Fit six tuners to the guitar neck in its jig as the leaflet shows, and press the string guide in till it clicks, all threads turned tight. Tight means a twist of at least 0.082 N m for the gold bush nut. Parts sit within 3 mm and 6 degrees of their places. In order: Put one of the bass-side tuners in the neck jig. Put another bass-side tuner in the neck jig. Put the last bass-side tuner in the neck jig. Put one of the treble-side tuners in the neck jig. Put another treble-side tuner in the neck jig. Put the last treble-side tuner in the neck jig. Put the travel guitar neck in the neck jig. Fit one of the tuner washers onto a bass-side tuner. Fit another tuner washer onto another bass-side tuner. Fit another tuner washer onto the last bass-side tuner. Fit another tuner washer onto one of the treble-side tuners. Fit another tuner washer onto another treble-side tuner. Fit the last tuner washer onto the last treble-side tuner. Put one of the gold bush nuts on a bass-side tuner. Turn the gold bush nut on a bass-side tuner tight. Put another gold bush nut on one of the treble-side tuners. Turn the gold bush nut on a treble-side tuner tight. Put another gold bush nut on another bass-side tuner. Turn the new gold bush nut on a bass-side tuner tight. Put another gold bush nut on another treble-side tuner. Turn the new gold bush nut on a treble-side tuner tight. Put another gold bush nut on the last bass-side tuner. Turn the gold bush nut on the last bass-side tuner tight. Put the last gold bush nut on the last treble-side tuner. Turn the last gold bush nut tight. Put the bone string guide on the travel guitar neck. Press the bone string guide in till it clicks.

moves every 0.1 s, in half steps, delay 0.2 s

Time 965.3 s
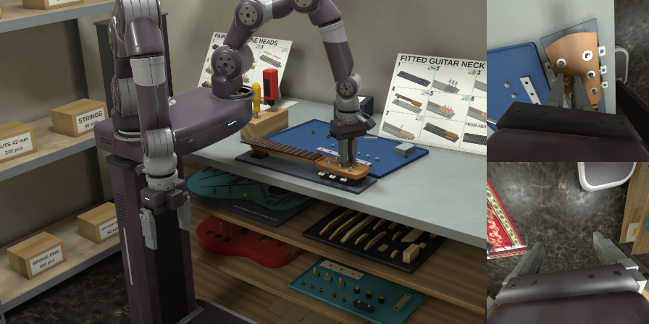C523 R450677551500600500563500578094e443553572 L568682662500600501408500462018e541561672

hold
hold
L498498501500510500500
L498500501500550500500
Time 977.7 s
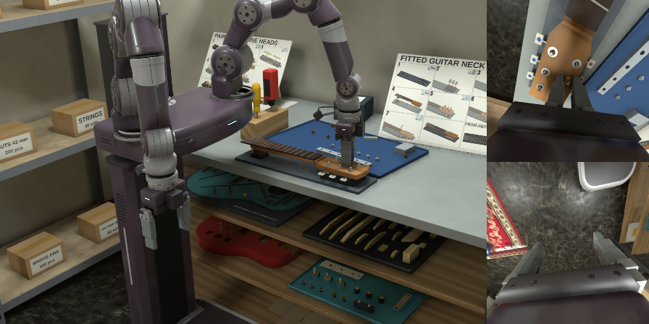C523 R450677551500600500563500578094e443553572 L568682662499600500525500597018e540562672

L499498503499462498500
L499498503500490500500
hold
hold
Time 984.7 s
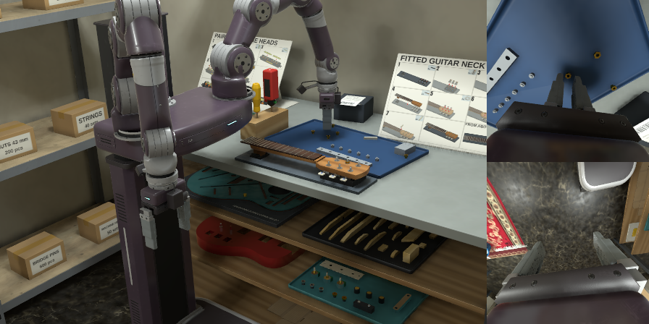C523 R450677551500600500563500578094e443553572 L564685744500600500516500599020e537566726

L501522502500508500500
L500518500
L497516499
L497510499
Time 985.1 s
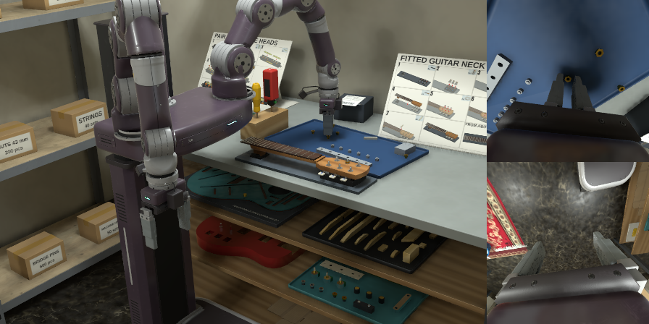C523 R450677551500600500563500578094e443553572 L565691744500600500524500597020e539571728

hold
hold
L498498501500500500488
hold
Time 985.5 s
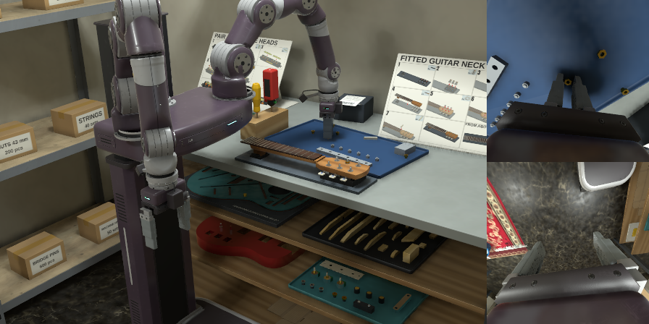C523 R450677551500600500563500578094e443553572 L565693744500600500524500597020e540572728

hold
L499498498
hold
hold
hold
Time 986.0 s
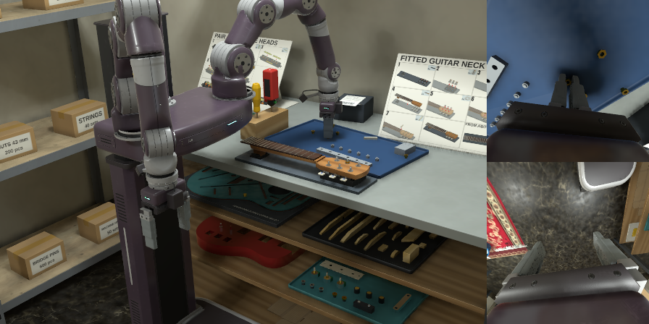C523 R450677551500600500563500578094e443553572 L565693744500600500524500597011e540572728

L499474494501494497500
L499448479501486497500
L499434447500464500500
L500432418498442501500
L502434401498430501500
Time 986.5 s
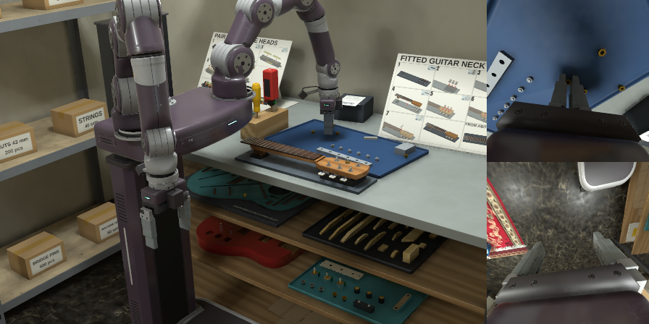C523 R450677551500600499563500578094e443553572 L565686741501600501516499599011e537564722

L502438394496424500500
L502448390496422500500
L502462387496420500500
L502478382497416499500
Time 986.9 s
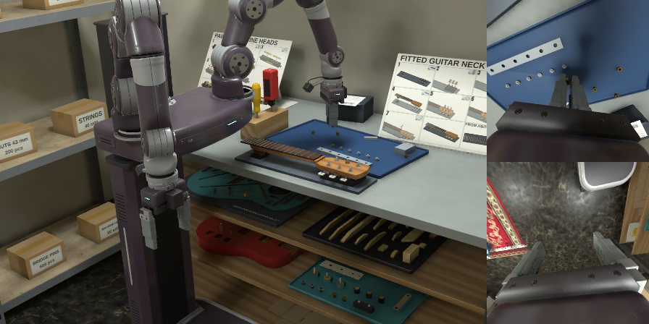C523 R450677551500600500563500578094e443553572 L565672720501600502464499593011e533553706

L505490379497412499500
L504496377495412499500
L504500377495412499500
L504500377496410498500
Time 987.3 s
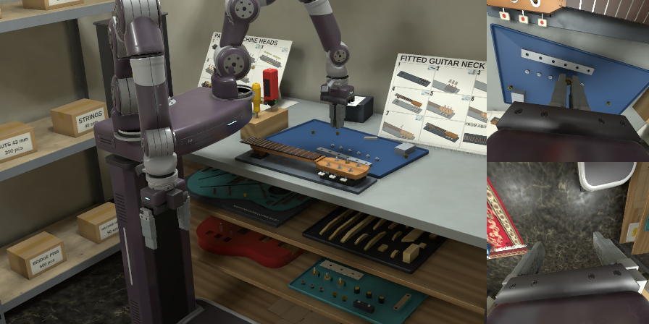C523 R450677551500600500563500578094e443553572 L566668695500600502416499554011e532550691

L502500378497412499500
L503498380496414500500
L502498387495418499500
L501500404496430498500
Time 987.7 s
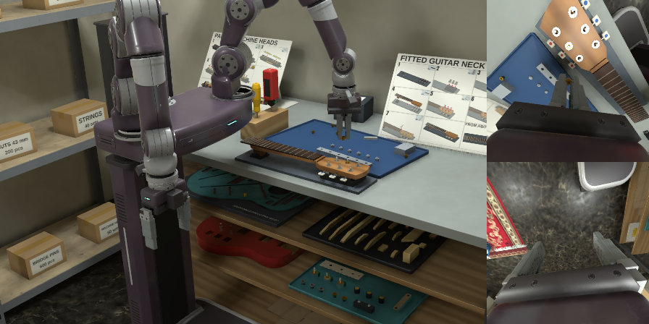C523 R450677551500600500563500578094e443553572 L567668669500600502400500491011e532552677

L500504426497446499500
L500514453497466499500
L500524477497482499500
L500528493
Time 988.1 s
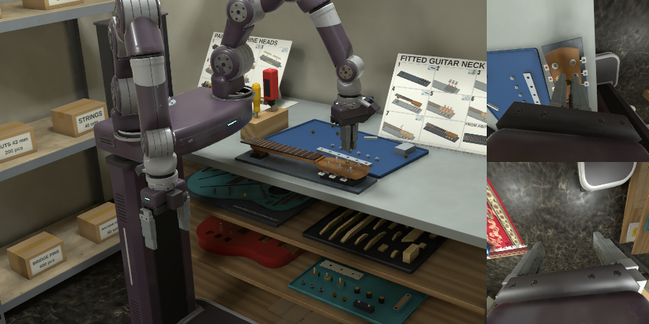C523 R450677551500600500563500578094e443553572 L567669650500600501415501447011e532555668

L500528500500498500500
L498518501
hold
L498498501
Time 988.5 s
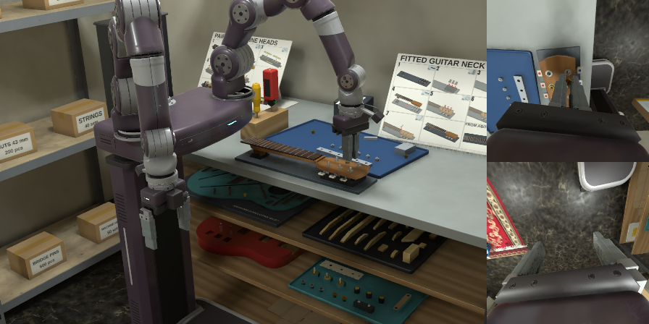C523 R450677551500600500563500578094e443553572 L568675648500600501418500443011e535559666

hold
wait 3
L501500502
hold
L499498503
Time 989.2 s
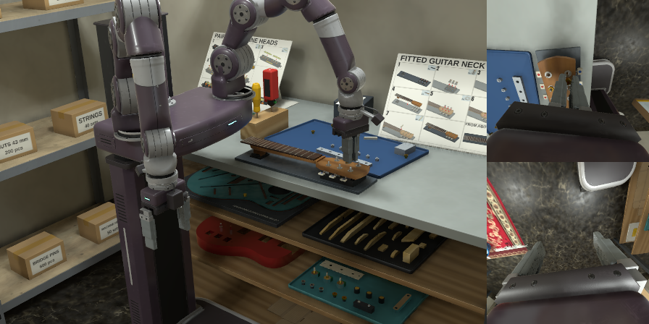C523 R450677551500600500563500578094e443553572 L568675648500600501418501443011e535559666

hold
hold
L498508501498500501500
L499516498
L500516500
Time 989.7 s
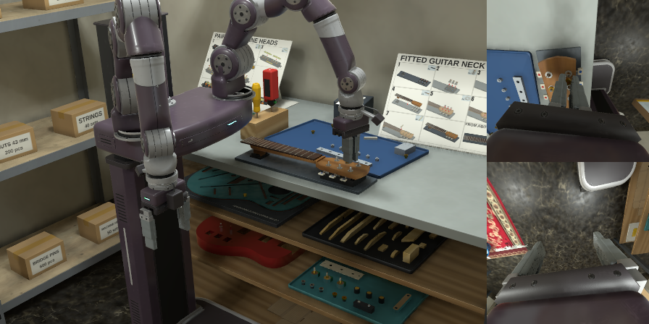C523 R450677551500600500563500578094e443553572 L568675648500600501418500443011e536559666

L498512501
L498510501
L497514502
L498516504
